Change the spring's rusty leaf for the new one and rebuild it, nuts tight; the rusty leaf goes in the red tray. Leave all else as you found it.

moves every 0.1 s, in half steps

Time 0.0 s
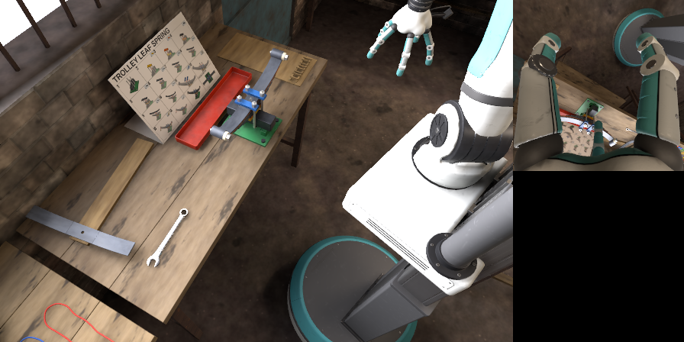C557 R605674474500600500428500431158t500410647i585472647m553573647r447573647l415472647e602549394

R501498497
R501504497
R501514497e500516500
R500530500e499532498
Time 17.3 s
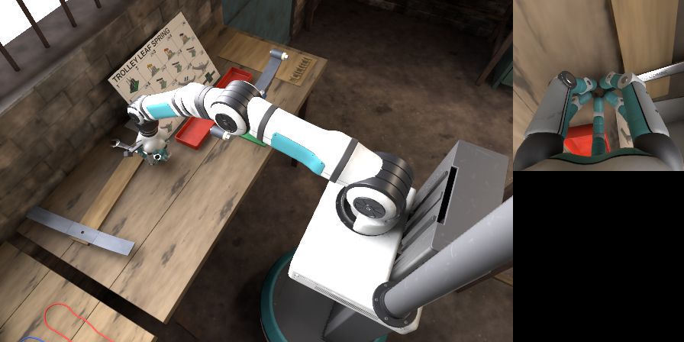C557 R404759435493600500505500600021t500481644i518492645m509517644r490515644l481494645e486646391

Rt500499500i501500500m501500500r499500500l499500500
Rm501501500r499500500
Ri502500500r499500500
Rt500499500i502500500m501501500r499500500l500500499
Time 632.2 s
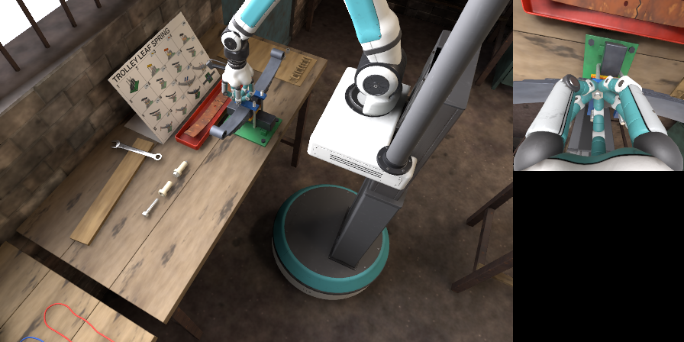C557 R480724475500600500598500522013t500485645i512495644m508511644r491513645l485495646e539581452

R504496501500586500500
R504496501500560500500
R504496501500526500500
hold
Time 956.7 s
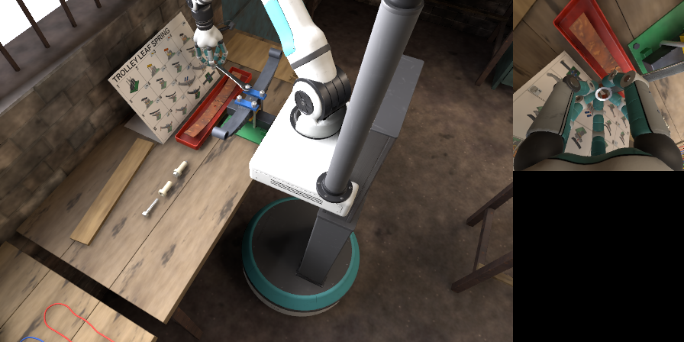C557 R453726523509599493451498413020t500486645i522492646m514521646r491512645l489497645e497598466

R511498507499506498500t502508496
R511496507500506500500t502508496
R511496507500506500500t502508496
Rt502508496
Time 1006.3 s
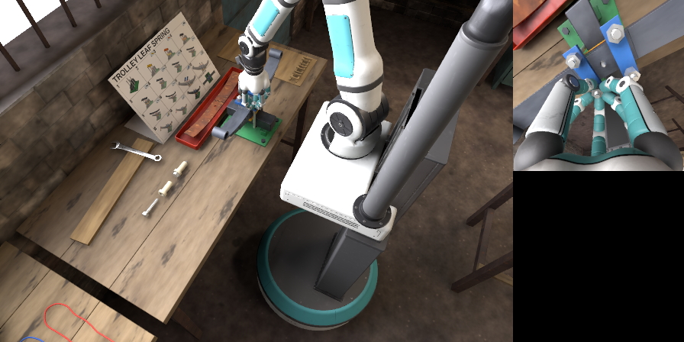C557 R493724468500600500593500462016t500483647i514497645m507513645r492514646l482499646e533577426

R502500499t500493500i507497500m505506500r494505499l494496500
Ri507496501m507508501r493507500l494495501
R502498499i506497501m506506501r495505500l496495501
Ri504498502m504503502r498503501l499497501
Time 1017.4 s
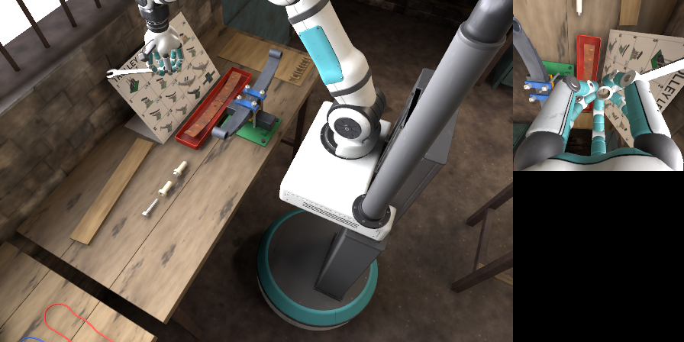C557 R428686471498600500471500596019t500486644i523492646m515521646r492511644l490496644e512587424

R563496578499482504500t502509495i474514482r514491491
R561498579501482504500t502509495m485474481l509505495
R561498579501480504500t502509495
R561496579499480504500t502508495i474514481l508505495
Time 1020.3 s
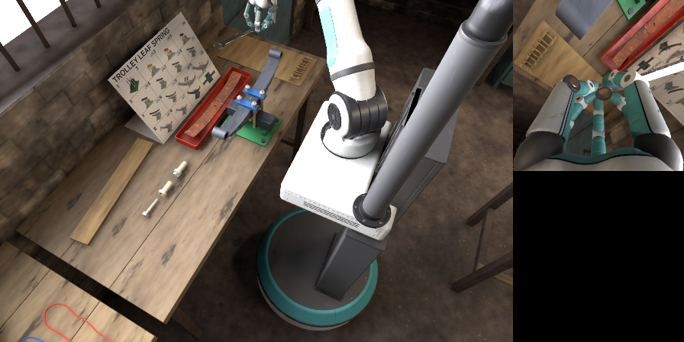C557 R498704547489599490417497556019t500486645i523492646m514521646r492511645l489496645e536603465

R501494496t502508495
Rt502508496
R501496496t502508496
Rt502508496
Rt502508496
Rt502508496r515491491
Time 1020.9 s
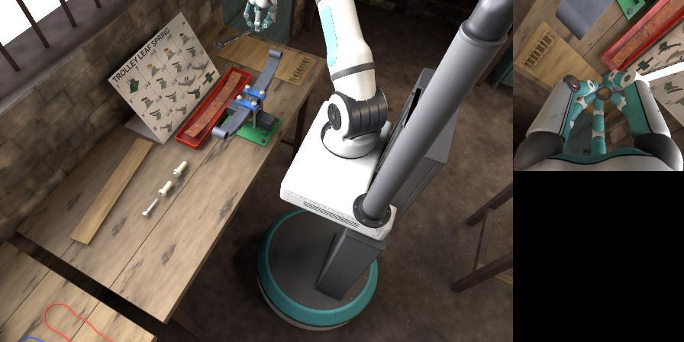C557 R498704547489599490417497556019t500486645i523492646m514521646r492511645l489496645e536602464

Rt502508495l506505497 B497500500
Rt502508495 B487501500
R502496495499500503500t502508495 B473501500
Rt502508496l507504496 B460501499
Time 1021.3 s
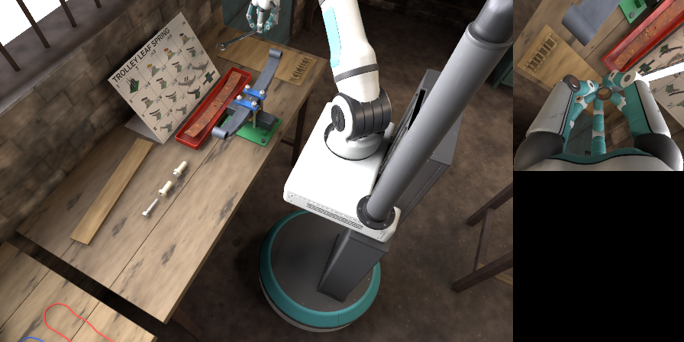C557 R502704545489599489417497556019t500486644i523492646m514521646r492511645l489496645e541602461

Rt502508496 B450502499
Rt502508495 B443502499
Rt502508495 B440502499
Rt502508495 B441503499
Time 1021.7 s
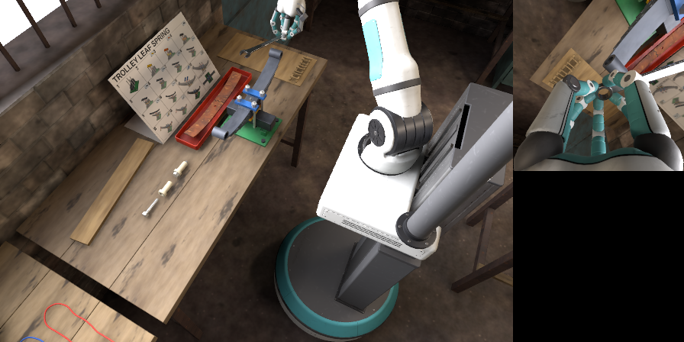C557 R525703533488599489418496557019t500486644i523492646m514521646r492511645l489496645e563602450

Rt502508495i474515481r515491490 B444503499
Rt502508496 B451502499
Rt502508496 B461501499
Rt502508496 B473501499
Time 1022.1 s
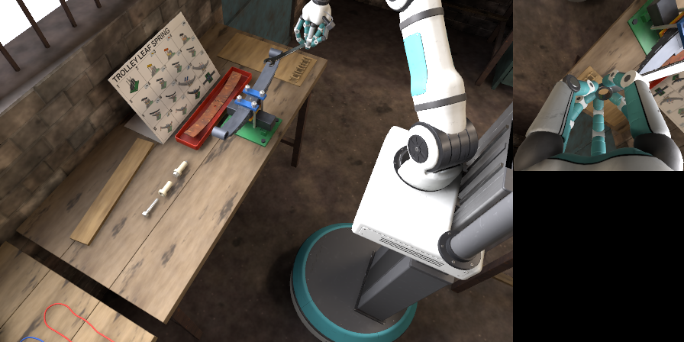C557 R545703523488599489418496557019t500486645i523492646m514521646r492511645l489496645e582603440

Rt502508496 B487501499
Rt502508495
Rt502508495
Rt502508495
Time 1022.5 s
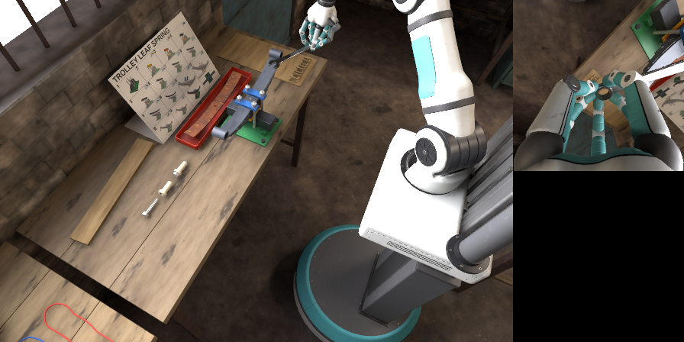C557 R547704522488599489418496557019t500486644i523492646m514521646r492511645l489496645e585603439

Rt502508496
Rt502508496
Rt502508496
Rt502508495
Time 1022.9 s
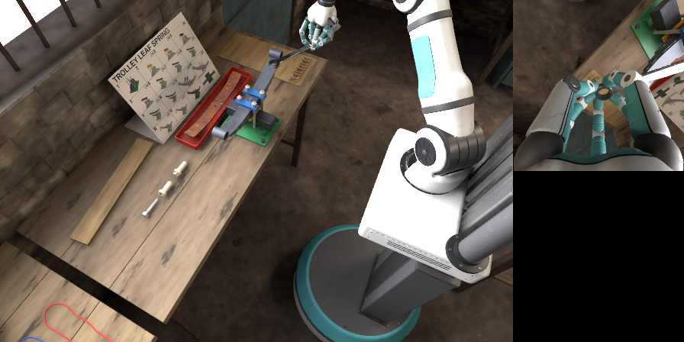C557 R548704522488599489418496557019t500486645i523492646m514521646r492511645l489496645e585602439

Rt502508495
Rt502508495
Rt502508496
R501508497t502508496
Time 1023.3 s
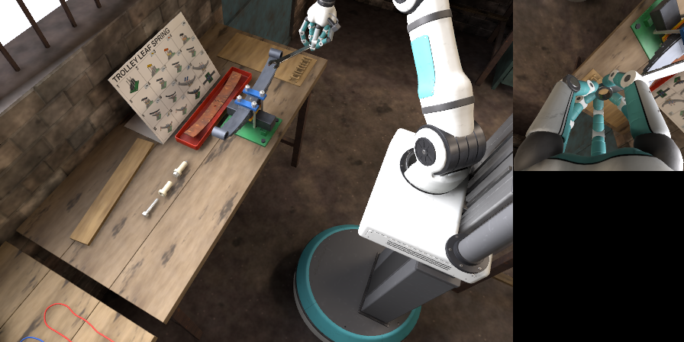C557 R548704522488599489418496557019t500486644i523492646m514521646r492511645l489496645e585602439

R499526498t502508496
R497548499t502508496
R495562498500498500500t502508495l506505496
R492564494t502508495
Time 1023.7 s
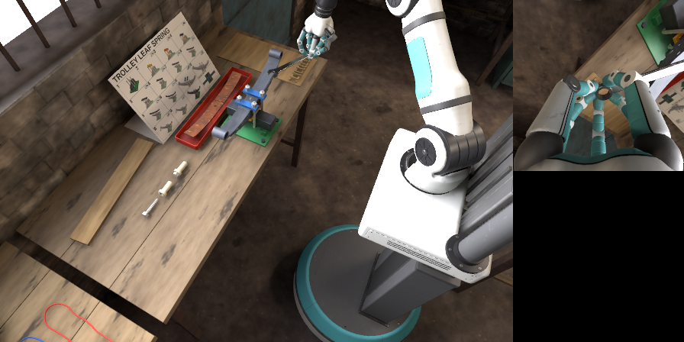C557 R547716522489599489417497556019t500486645i523492646m514521646r492511645l489496645e583607442

R488556489t502508495
R488540483t502508495
R488526479t502508496
R492510484t502508496
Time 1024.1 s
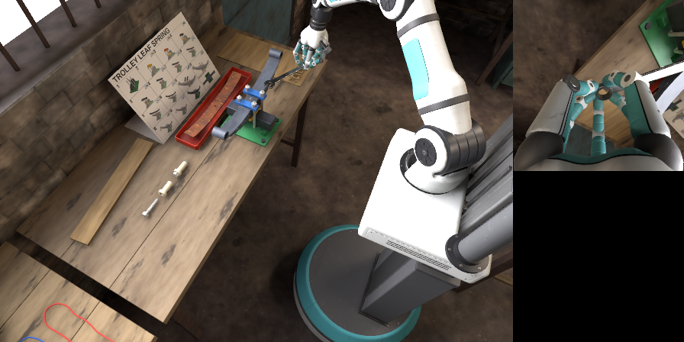C557 R544725519489599489417497556019t500486644i523492646m514521646r492511645l489496645e581610443

Rt502508496
Rt502508495
Rt502508495
Rt502508495
Rt502508496
R499498498500500500500t502508496
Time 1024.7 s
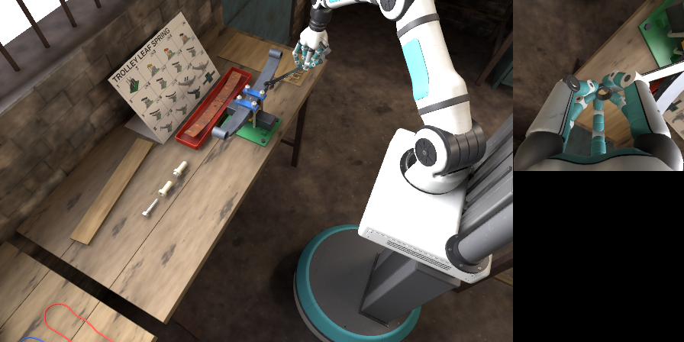C557 R544725518489599489417497556019t500486644i523492646m514521646r492511645l489496645e581610443

R498498494502500499500t502508496
R498498488503502497500t502508495
R497498486503502497500t502508495
R495500487504502499500t502508495
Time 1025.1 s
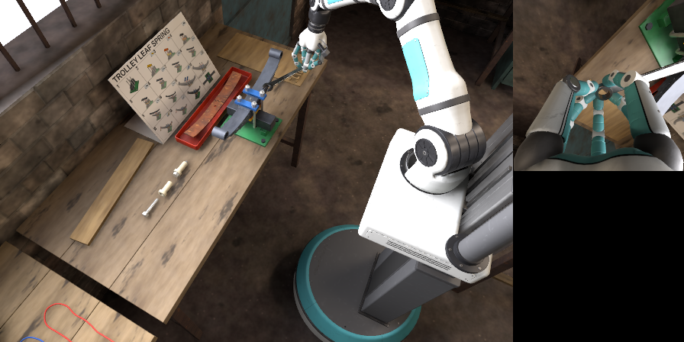C557 R543725517491599491418497557019t500486644i523492646m514521646r492511645l489496645e580608442

R496500489502502499500t502508496
R496498489t502508496
R495496487t502508496
R494496487500500500500t502508495
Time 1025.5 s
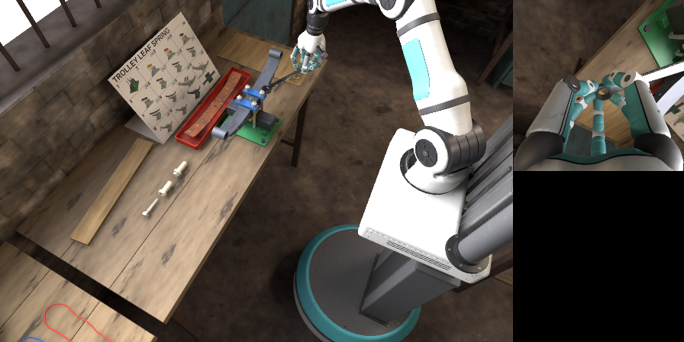C557 R542725515491599492418497558019t500486645i523492646m514521646r492511645l489496645e579607440

R494496489t502508495
R494498489t502508495l507504496
R494498489t502508496
R494498487t502508496
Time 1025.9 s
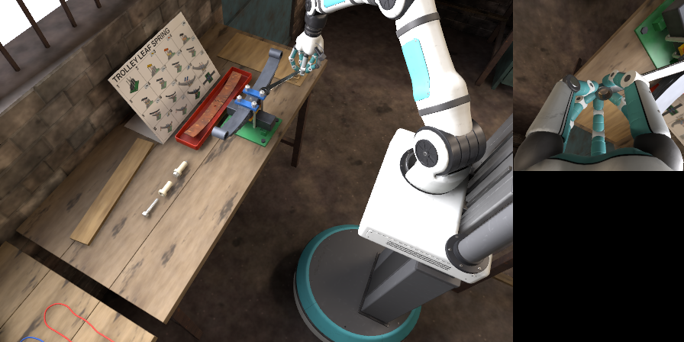C557 R540725513492599493418498558019t500486644i523492646m514521646r492511645l489496645e578606439

R494496487t502508496
R494496489t502508495
R494496489t502508495
R497498491t502508495
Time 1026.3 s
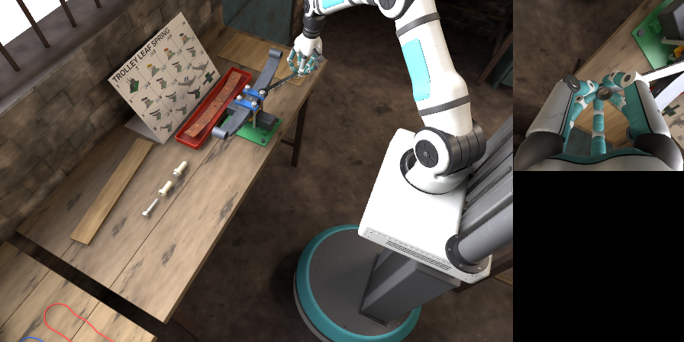C557 R539725511492599493418497558019t500486644i523492646m514521646r492511645l489496645e578605438

Rt502508496
Rt502508496
R499496496t502508496
Rt502508495
R502496493498502501500t502508495
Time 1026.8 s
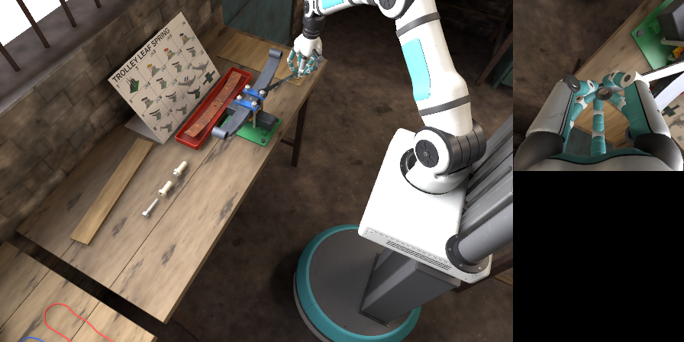C557 R539725511492599493418498558019t500486644i523492646m514521646r492511645l489496645e578605438

R506496487498506501500t502508495
R509496482501510502500t502508496
R511496482501510502500t502508496
R507498485500508500500t502508496
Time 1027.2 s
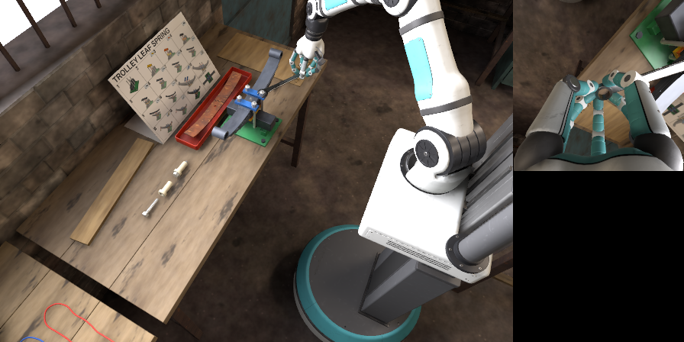C557 R541725508491599493422497563019t500486645i523492646m514521646r492511645l489496645e579603437

R503498490t502508496
Rt502508496
Rt502508495
Rt502508495
Rt502508495l507505496
Rt502508496
R500496494499502503500t502508496
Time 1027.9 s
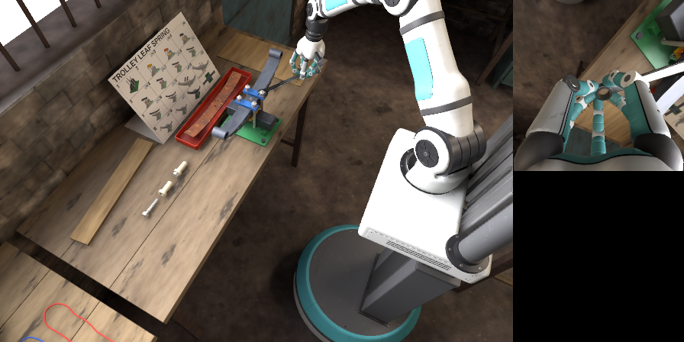C557 R541725508492599493423498564019t500486644i523492646m514521646r492511645l489496645e579602436

R503496490499504503500t502508496
R504498488500506500500t502508496
R504498488500506500500t502508496
R503496490t502508495
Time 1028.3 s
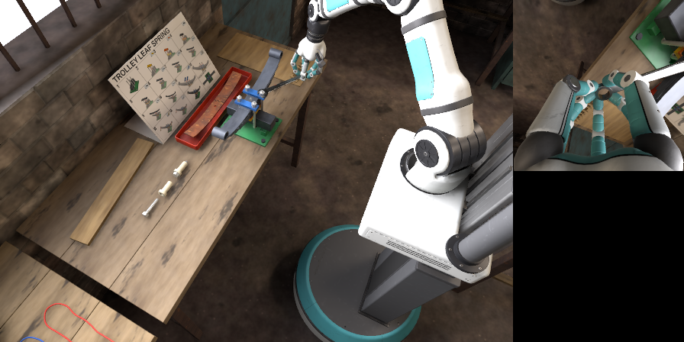C557 R542726506491599494425498566019t500486645i523492646m514521646r492511645l489496645e579601436

Rt502508495
Rt502508495
Rt502508496
Rt502508496
Rt502508496
Rt502508496
R500498494499502503500t502508495
R503498490499506503500t502508495
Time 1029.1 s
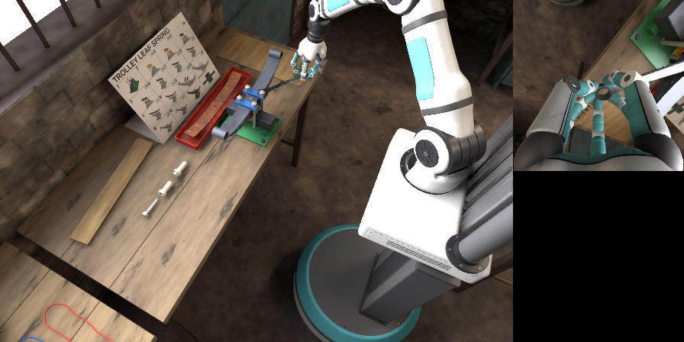C557 R542725506491599493426498567019t500486645i523492646m514521646r491511645l489496645e579601435

R504496488500506500500t502508495
R504496488500506500500t502508496
R503496490t502508496
Rt502508496
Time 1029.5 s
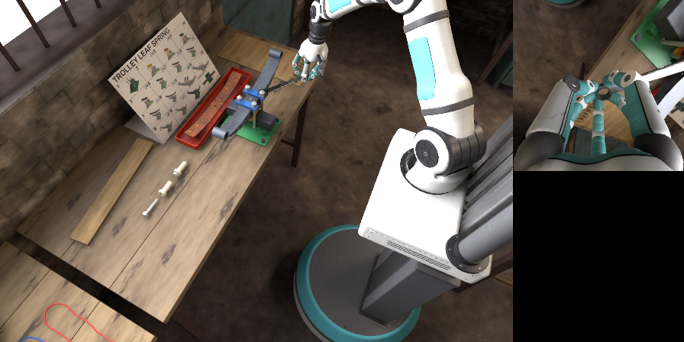C557 R543725504491599494429498570019t500486645i523492646m514521646r492511645l489496645e580600434

Rt502508496
Rt502508496
Rt502508495
Rt502508495
Rt502508495
R500498494501502502500t502508496
R502498489501506502500t502508496
R506496485498508501500t502508496m486474481
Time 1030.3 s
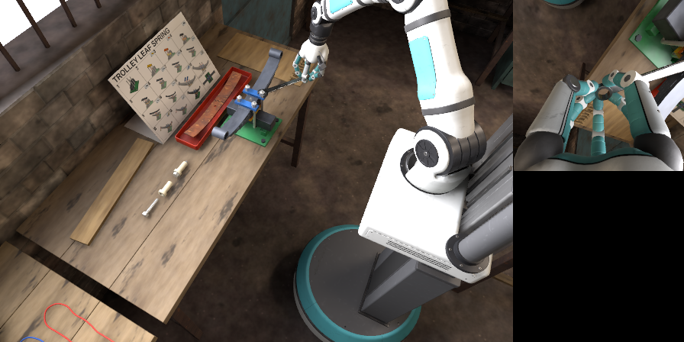C557 R543725503491599494431498572019t500486645i523492646m514521646r492511645l489496645e580599434

R504496486498506501500t502508496
R502498489501504502500t502508496
Rt502508495
Rt502508495
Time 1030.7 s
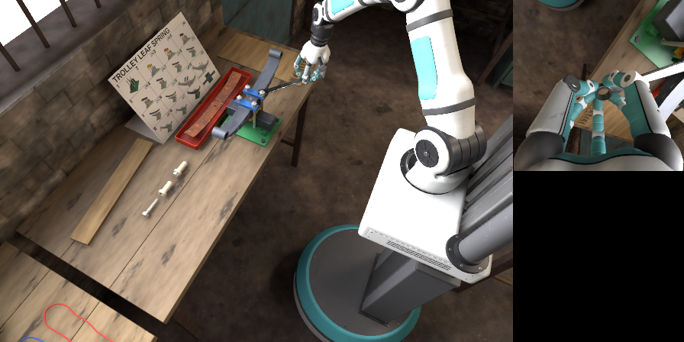C557 R544725502490599495432497574019t500486644i523492646m514521646r491511645l489496645e581598433

Rt502508495
Rt502508496
Rt502508496
Rt502508496
R500496494498502501500t502508495
R503496490498506501500t502508495
R504496486501508502500t502508495m487473481
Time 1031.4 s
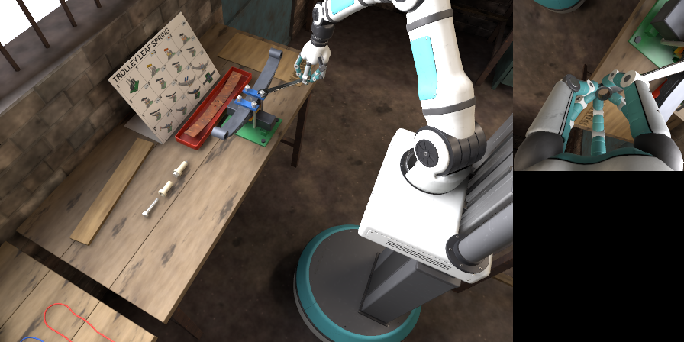C557 R545725501491599494434498575019t500486644i523492646m514521646r492511645l489496645e581597433

R504496486501508502500t502508496
R502496489t502508496
Rt502508496
Rt502508496
Rt502508496
